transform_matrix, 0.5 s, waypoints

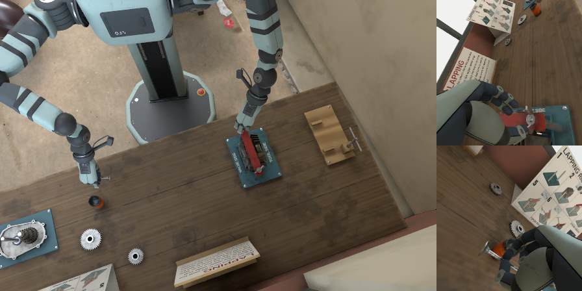R 546 -188 93, 0 1 -100, 99 -11 0, 0, tips 15 32 90, 17 44 92, 5 37 53, -8 36 47. L 440 325 180, 0 1 -100, -80 60 1, 25, tips 12 -20 104, 20 -59 105, 5 -58 105, -9 -34 55. Base. Camera 879 213 1335, -31 2 -95, 12 99 -2
right matrix: 0.113 0.994 0.001 0.546 0.993 -0.113 0.012 -0.188 0.012 0.000 -1.000 0.093; gripper: 0.000; thumb: 0.015 0.032 0.090; index: 0.017 0.044 0.092; middle: 0.005 0.037 0.053; ring: -0.008 0.036 0.047
left matrix: -0.598 -0.802 0.001 0.440 -0.802 0.598 0.012 0.325 -0.010 0.007 -1.000 0.180; gripper: 0.025; thumb: 0.012 -0.020 0.104; index: 0.020 -0.059 0.105; middle: 0.005 -0.058 0.105; ring: -0.009 -0.034 0.055
base: 0.000 0.000 0.000

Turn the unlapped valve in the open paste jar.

right matrix: 0.449 0.893 0.008 0.572 0.893 -0.449 0.020 -0.214 0.021 -0.001 -1.000 0.096; thumb: 0.015 0.035 0.088; index: 0.017 0.039 0.090; middle: 0.005 0.038 0.053
